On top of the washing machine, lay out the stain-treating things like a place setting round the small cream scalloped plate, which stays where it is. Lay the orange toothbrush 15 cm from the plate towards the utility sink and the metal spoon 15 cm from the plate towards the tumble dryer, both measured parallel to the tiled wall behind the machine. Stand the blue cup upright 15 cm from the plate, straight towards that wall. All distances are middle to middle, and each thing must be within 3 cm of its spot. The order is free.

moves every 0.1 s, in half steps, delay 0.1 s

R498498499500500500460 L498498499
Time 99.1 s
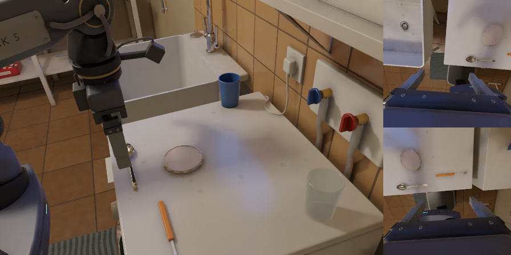C536 R467584358500600500530500405110e411529304 L438587461500600500529500404110e361529444

R500506500500506500460
R503518499500514500460
R504532500500526500460
R506540501500534500460
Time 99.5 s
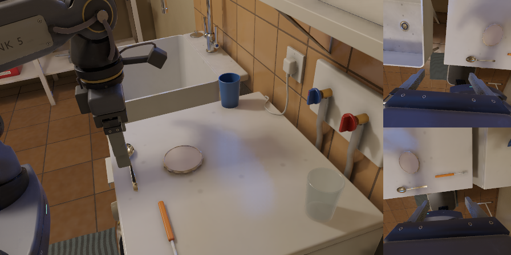C536 R468588359500600500520500402074e412529304 L438587461500600500529500404110e361529444

R509544500500538500471
R509542500500538500500
R509542500501538498500
R508544501501538498500
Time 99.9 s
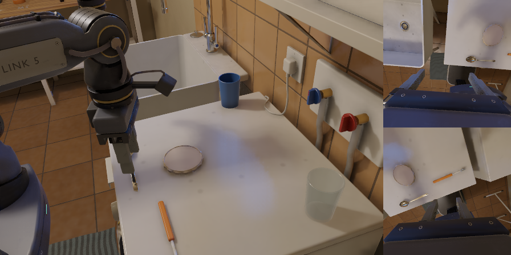C536 R470597359500600500492500400045e413529306 L438587461500600500529500404110e361529444

R508544501500538500500
R508542501500538500500
R509542500500538500500
R509542500500538500500
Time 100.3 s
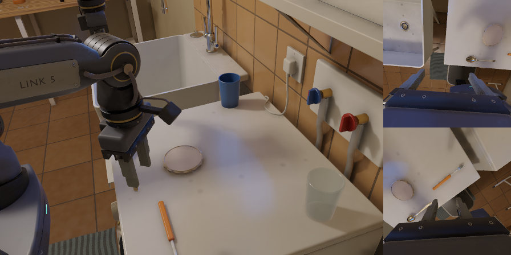C536 R472607359500600500466500406045e416530308 L438587461500600500529500404110e361529444

R509544500501538498500
R508544501501538498500
R509542500500538500500
R509544500500540500500
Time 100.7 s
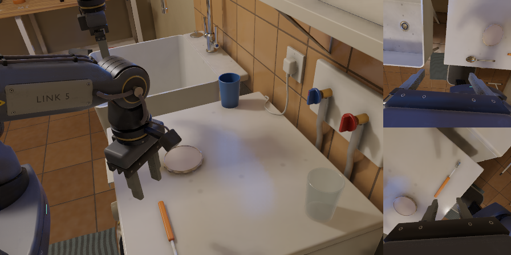C536 R474616360500600500441500420045e419531311 L437587461500600500529500404110e361529444

R509544500500538500500
R508542501501538498500
R508542501501538498500
R508542501500538500500
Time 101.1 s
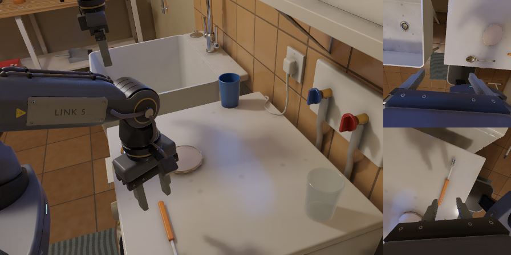C536 R477626360500600500420500439045e422532315 L438587461500600500529500404110e361529444

R509542500500538500500
R509542500500538500500
R506538501500532500500
R506532501501526498500
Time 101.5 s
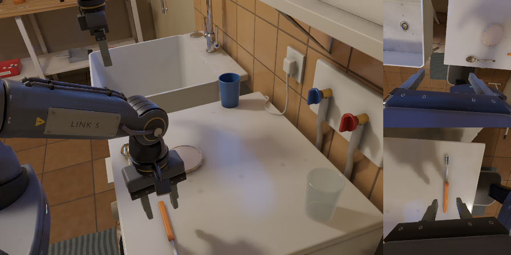C536 R479635360499600500407499463045e426534320 L438587461500600500529500404110e361529444

R504520500501516498500
hold
hold
hold
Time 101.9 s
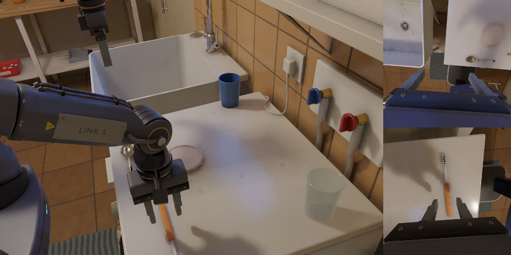C536 R479637361500600500405500470045e427535321 L438587461500600500529500404110e361529444

R498498499500500500500
hold
R498506499
R496518498
R496528498
R498530499500500500460
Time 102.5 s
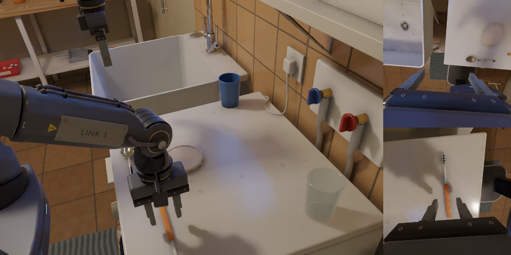C536 R479641361500600500405500470045e429536322 L438587461500600500529500404110e361529444

R498526499500500500460
R498520499500500500460
R498510499
R498504499500500500469
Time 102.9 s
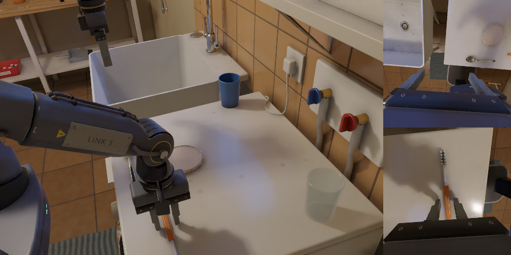C536 R479645361500600500405500470017e431537324 L438587461500600500529500404110e361529444

R498500499
hold
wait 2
R497476501501494498500
R497452507501486498500
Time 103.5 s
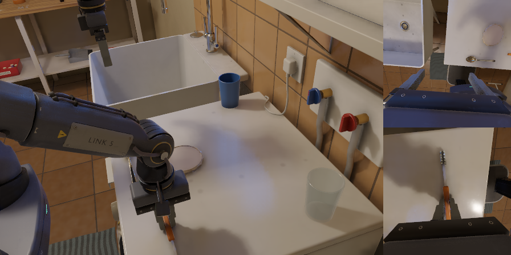C536 R479644361500600500405500468013e430537324 L438587461500600500529500404110e361529444

R495444531500476500500
R493456554500466500500
R492474571500462500500
R492490575500462500500
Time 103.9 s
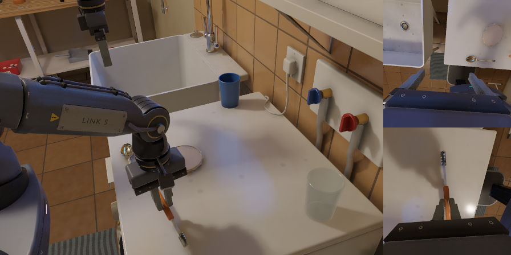C536 R478635370500600500414500449013e428536325 L438587461500600500529500404110e361529444

R490498579500462500500
R490500579500462500500
R490498581500462500500
R490498579500462500500
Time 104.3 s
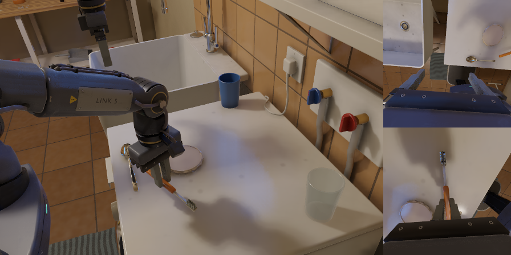C536 R476635388500600499432500427013e432539335 L438587461500600500529500404110e361529444

R489498578502462501500
R489500578502462501500e520528542
R490500581501462498500e519532546
R490500579501462498500
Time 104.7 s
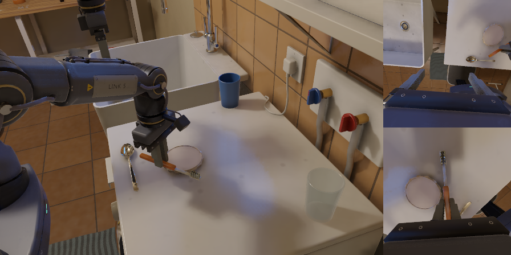C536 R474635404500600500454500411013e435545344 L438587461500600500529500404110e361529444

R490498579500462500500
R490498579502462501500
R489498576502462501500
R490498579501462498500
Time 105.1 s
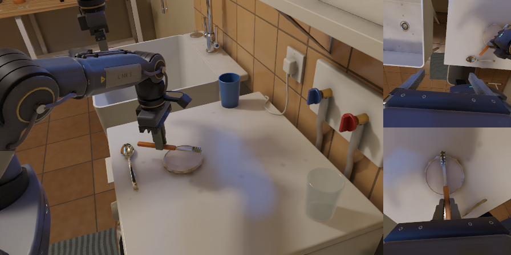C536 R472635421499600500481500402013e437553355 L437587461500600500529500404110e361529444

R490498579501462498500
R490500579500462500500
R491504577500462500500
R491512573501462498500
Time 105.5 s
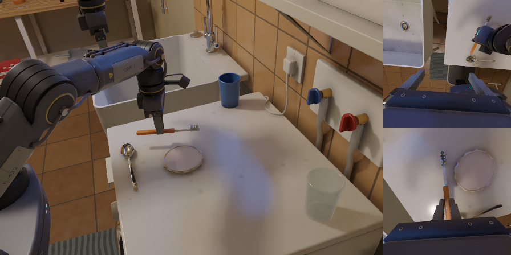C536 R470635438500600499508499400013e436564369 L437587461500600500529500404110e361529444

R492530556503466499500
R496546533502472501500
R498546514502482501500
R498532504501492498500
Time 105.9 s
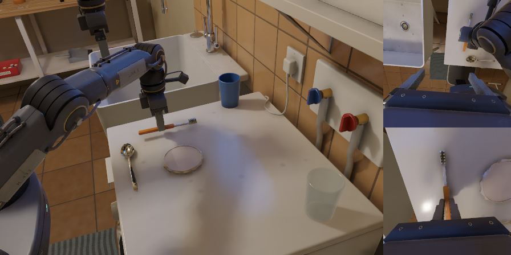C536 R469644447500600500529500404013e436575377 L438587461500600500529500404110e361529444

hold
R497504497
hold
hold
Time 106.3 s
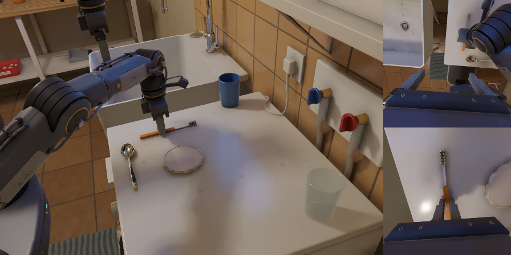C536 R469646447500600500529500404013e436575377 L437587461500600500529500404110e361529444

hold
hold
R497496497
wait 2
R499498497
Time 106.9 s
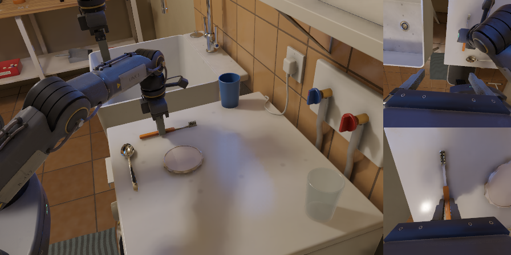C536 R469645447500600500529500404013e436574377 L437587461500600500529500404110e361529444

hold
hold
R499498497500500500518
hold
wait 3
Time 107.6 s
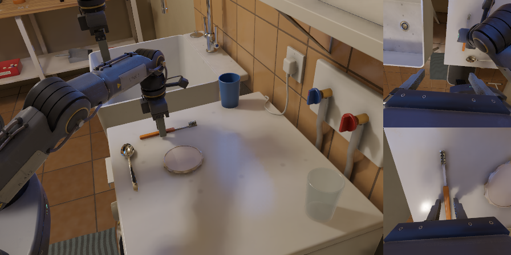C536 R469645447500600500529500404031e436575377 L437587461500600500529500404110e361529444

hold
R497482497500498500505
R496454494500494500500
R495440491502484501509
R492446483500470500500
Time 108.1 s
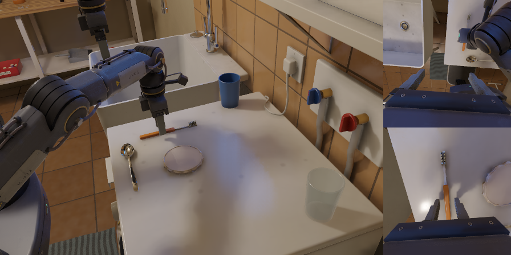C536 R469640446500600500532500405042e435571375 L437587461500600500529500404110e361529444

R488458473500462500500
R484468467500460500500
R484476462500460500500
R481482459500460500500
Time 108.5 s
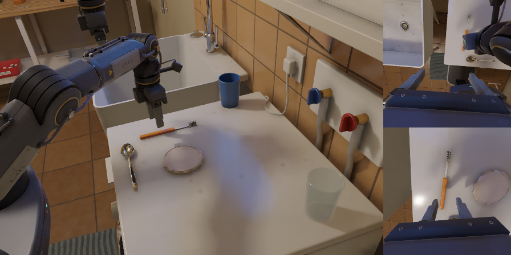C536 R467632441500600500556500417045e435563368 L437587461500600500529500404110e361529444

R480488456500462500500
R480492456500462500500
R480494456499460502500e512474455
R480494456499460502500e512478455
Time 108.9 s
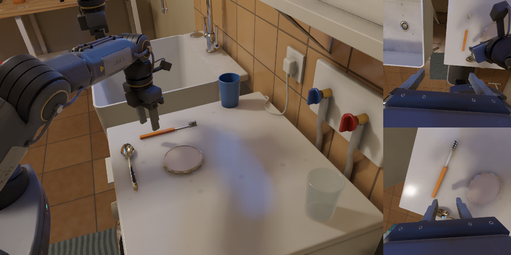C536 R463630433501600501577500437045e437555359 L437587461500600500529500404110e361529444

R479496455500460500500
R479496455500460500500
R480496456500460500500
R481498454500462500500
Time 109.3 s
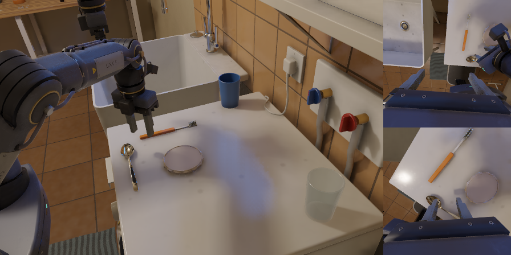C536 R459629424500600501593500462045e438550349 L437587461500600500529500404110e361529444

R480498456500462500500
R480498456498462499500
R480502456498460499500
R480506458500460500500
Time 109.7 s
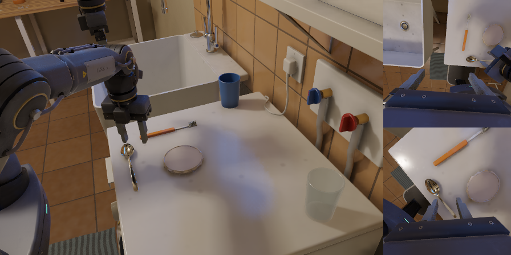C536 R455629415501600500599499490045e438546341 L437587461500600500529500404110e361529444

R482514461499462502500
R484524467499460502500
R489530475500464500500
R492530488500472500500
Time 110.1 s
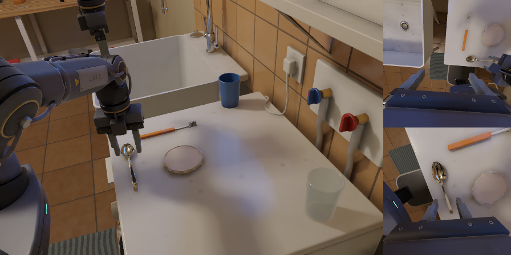C536 R452633407500600500598500519045e439545335 L437587461500600500529500404110e361529444

R497522497500482500500
R498510499
R499502497500498500500
hold
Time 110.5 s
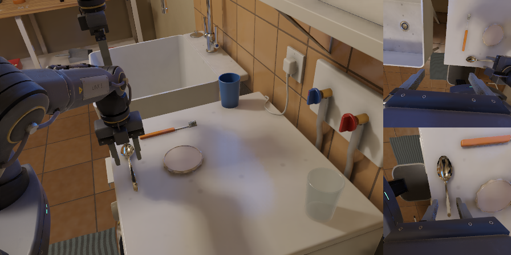C536 R451637407500600500596500530045e440547336 L438587461500600500529500404110e361529444

R499498497
R498504499
R498516499
R498528499
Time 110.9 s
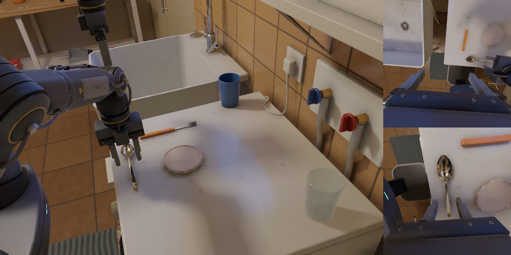C536 R451638407500600500596500530045e441547336 L437587461500600500529500404110e361529444

R500532500
R500528500500498500460
R498520499500498500460
R499512497500500500460
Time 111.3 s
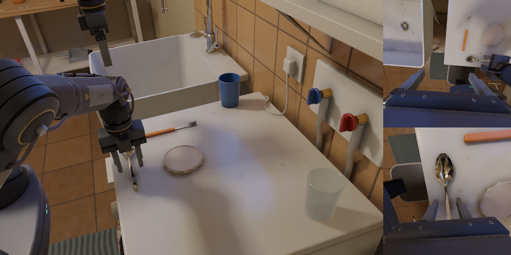C536 R452644407500600500595500530045e442549338 L438587461500600500529500404110e361529444

hold
R499500497500500500469
hold
hold
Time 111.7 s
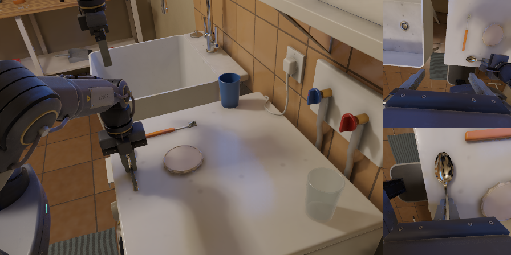C536 R452645407500600500595500530007e443550339 L437587461500600500529500404110e361529444

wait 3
R499478497501506498500
R502458496501514498500e492488483
R509450491502526501500e492484479
R518458484502534501500
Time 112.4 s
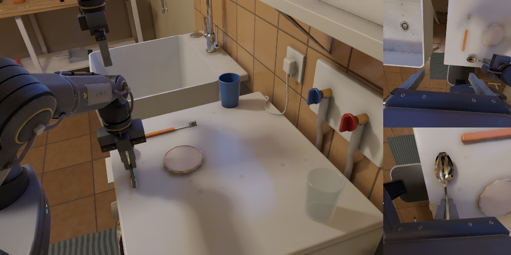C536 R452640407501600500597499524007e441547336 L437587461500600500529500404110e361529444

R530470477500538500500
R535484472500538500500
R538492469500538500500
R539496467500538500500
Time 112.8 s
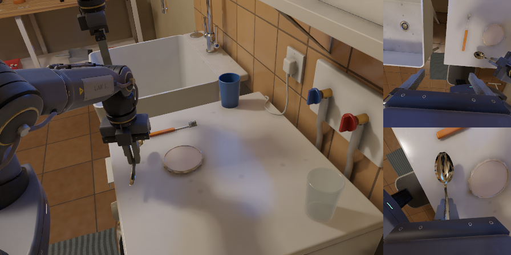C536 R459635402500600500600500497007e440545332 L438587461500600500529500404110e361529444

R541498468500538500500
R541498468500536500500
R541498468500538500500
R539498467500538500500
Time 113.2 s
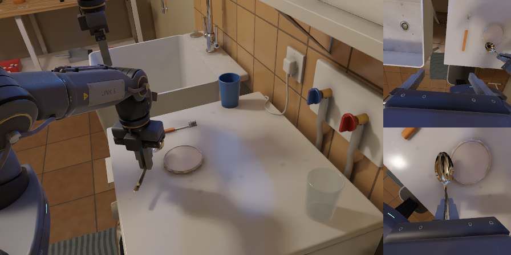C536 R467634396500600500595500470007e440544329 L438587461500600500529500404110e361529444

R538498469501536498500
R538498469501536498500
R541500468500538500500
R541500468500538500500
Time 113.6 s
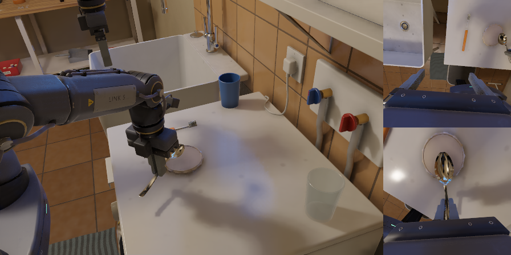C536 R476634389500600500583500445007e440544326 L437587461500600500529500404110e361529444

R538498469500538500500
R538498469501538498500
R538498469500536500500
R540502470500538500500
